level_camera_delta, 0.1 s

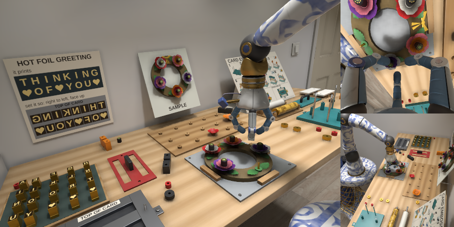R 219 271 525, 0 100 -1, 34 1 94, 35, tips 0 -25 133, 22 13 132, -22 13 132. Base. Camera 344, -3 32 95, 100 9 0

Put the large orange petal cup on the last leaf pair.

R504501553501497499501t500500501i500500500m500500500 B500500500
